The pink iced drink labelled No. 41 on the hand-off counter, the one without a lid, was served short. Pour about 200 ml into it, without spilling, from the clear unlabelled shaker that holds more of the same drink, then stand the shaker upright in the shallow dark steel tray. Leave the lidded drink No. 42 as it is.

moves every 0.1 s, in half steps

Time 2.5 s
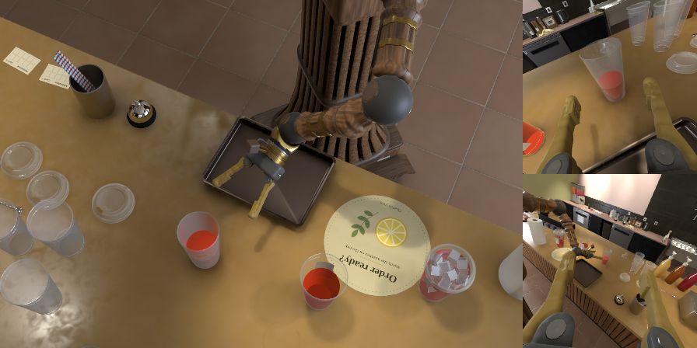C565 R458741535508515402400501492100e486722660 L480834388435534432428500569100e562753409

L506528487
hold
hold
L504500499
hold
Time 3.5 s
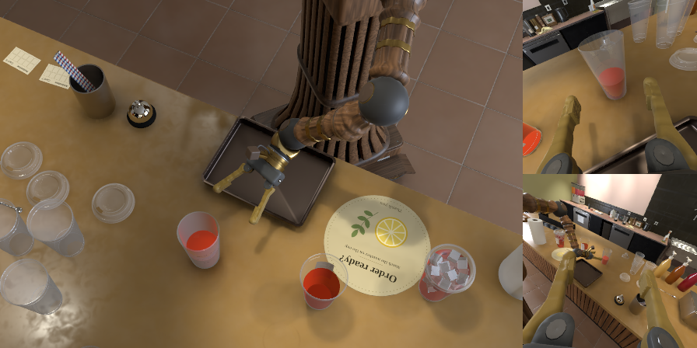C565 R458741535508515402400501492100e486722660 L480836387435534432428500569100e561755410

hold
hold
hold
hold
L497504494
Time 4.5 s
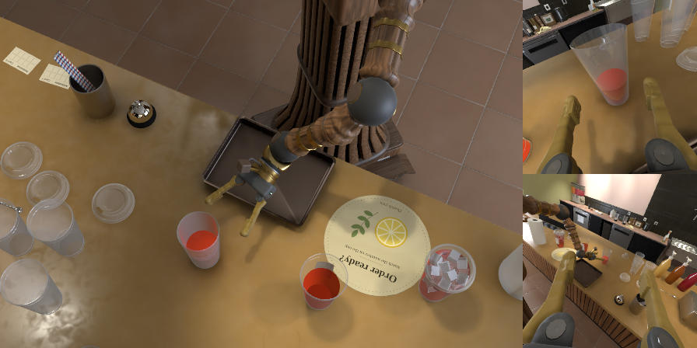C565 R458741535508515402400501492100e486722660 L474842380435534432428500569100e556758411

L442542438
L445536441
L452528448
L459520456
L468512464
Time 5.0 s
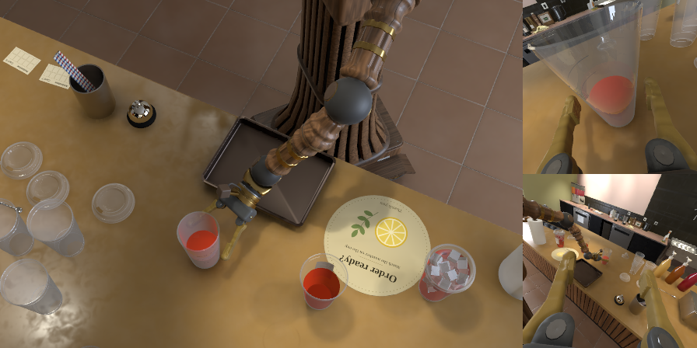C565 R458741535508515402400501492100e486722660 L464848369435534432428500569100e545766417

L478506473
L489502483
hold
hold
L505496503500500500474
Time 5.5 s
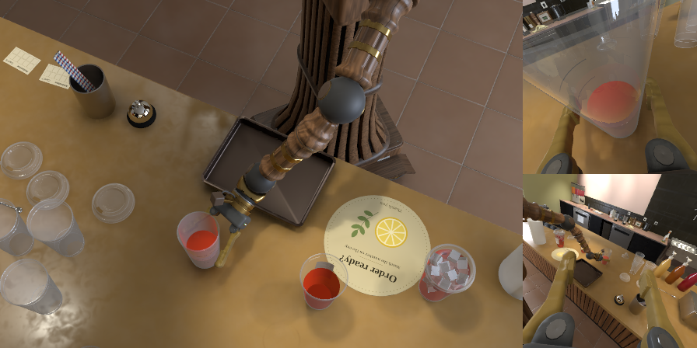C565 R458741535508515402400501492100e486722660 L461850366435534432428500569100e543769419

L505496503
hold
hold
hold
hold
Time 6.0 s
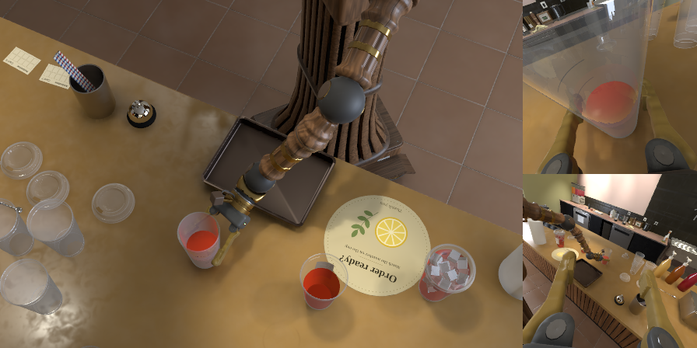C565 R458741535508515402400501492100e486722660 L460849366435534432428500569086e542768419

L508486501
L510472501
L520446501502498502500
L533424503507496505500
L556410508518492512500
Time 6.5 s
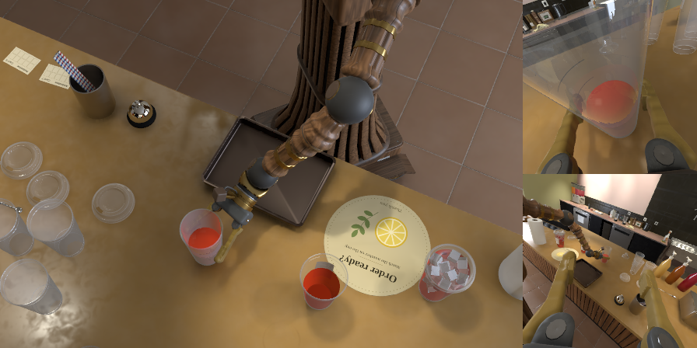C565 R458741534508515402400501492100e486722660 L463842366436535432427498568086e546763416

L574408511527488516500
L585416512535484521500
L589424513538480525500
L591434515540480524500
L593442515540480524500
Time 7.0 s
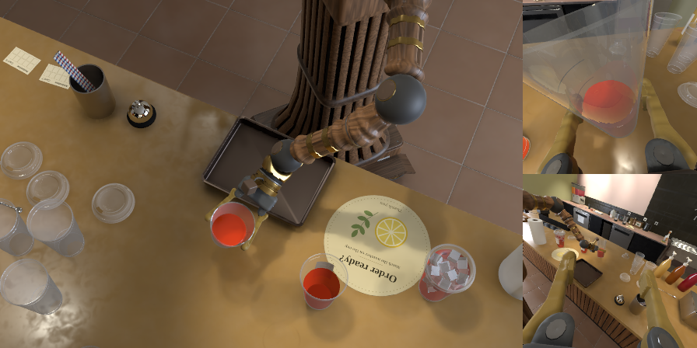C565 R458741534508515402400501492100e486722660 L479828368438542434422472556086e568751408

L597448516540480524500
L601454515540480524500
L602462517536482523500
L595470516531486520500
L579478515522490515500
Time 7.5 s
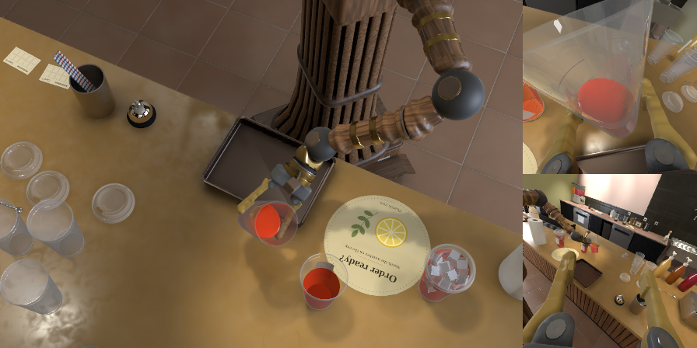C565 R458741535508515402400501492100e486722660 L497821371439549438422449537086e594749409

L560486509516494510500
L537492507
L521496503505498503500
L510496502
hold
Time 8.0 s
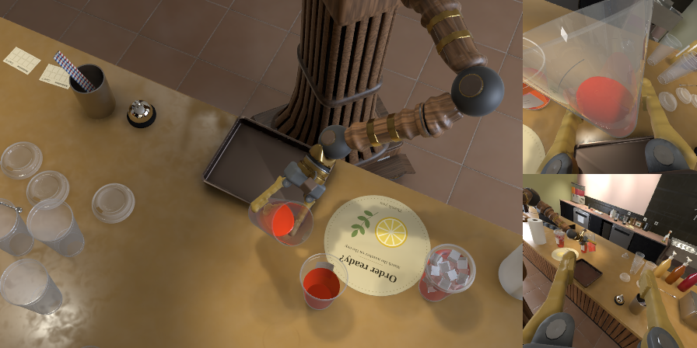C565 R458741534508515402400501492100e486722660 L502820372438550439423445532086e603750412

hold
L511496494505500503500
L518498487511500508500
L528498474520500515500
L537496466528500522500
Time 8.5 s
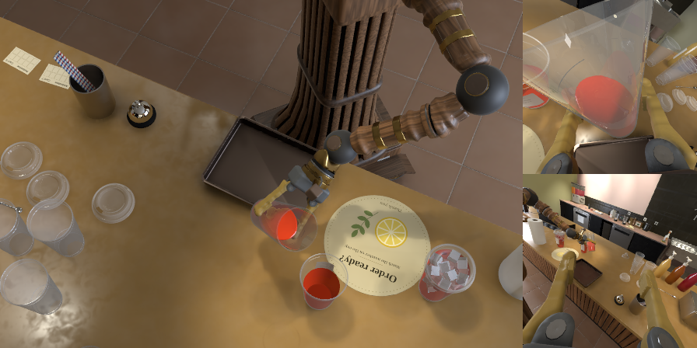C565 R458741535508515402400501492100e486722660 L504820370436551443426439528086e606751413

L543492461532500526500
L543488461534500527500
L540484468534500527500
L535484475534500527500
L524482486532500526500
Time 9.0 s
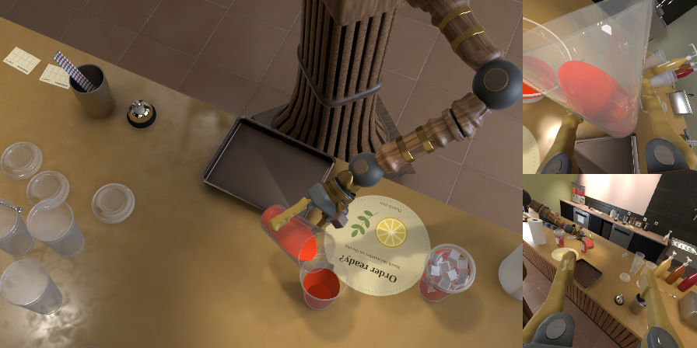C565 R458741534508515402400501492100e486722660 L510819363427551453437423514086e615752417

L515482494528498522500
L508484501523498519500
L507484503520500515500
L505484505516500514500
L505484505516502512500
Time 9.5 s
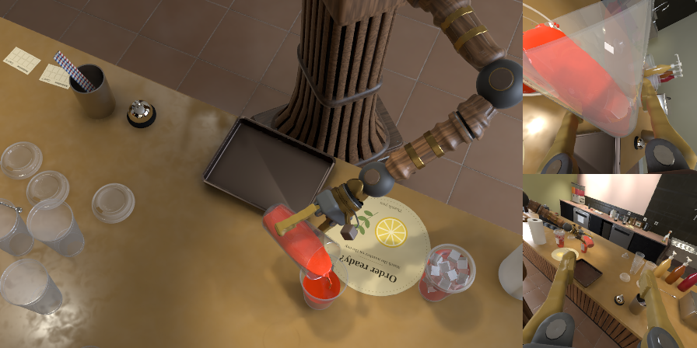C565 R458741534508515402400501492100e486722660 L512817361421547461448414500086e617754418

L505484505516500512500
L507484503514500510500
L507486503514500510500
L507488505511500508500
L505488505509500507500e467492481
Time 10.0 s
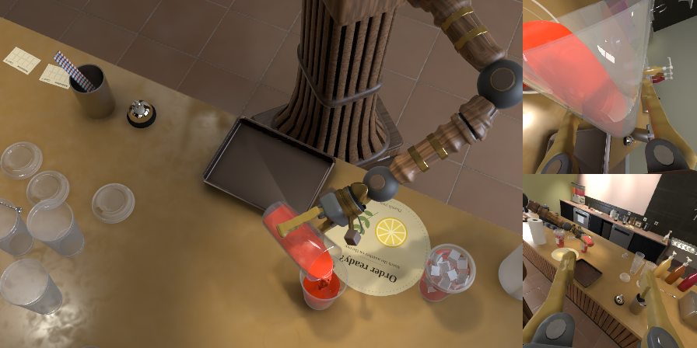C565 R458741534508515402400501492100e486722660 L512816361418545465454411493086e618755419

L505488505507500505500e465490479
L505488505505500505500e465488479
L505490505505500505500e467490481
L507488503505500505500e465496481
L507490503507500503500e467492481
